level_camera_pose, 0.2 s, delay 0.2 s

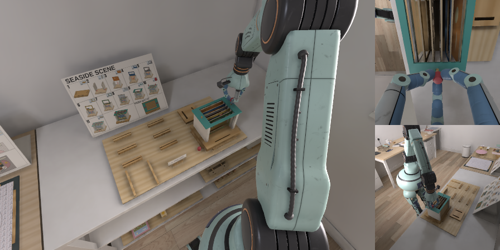R 203 568 585, -1 100 -1, 3 1 100, 12, tips 0 -13 146, 12 8 146, -13 7 146. Base. Head -30 52. Camera 756, 0 79 61, 100 0 0
R551642396499600499503501600012t500500500i500500500m500500500 B500500500 E500500

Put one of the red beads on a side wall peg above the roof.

R551644396495600495503505600000t500507496i490496495m510495495
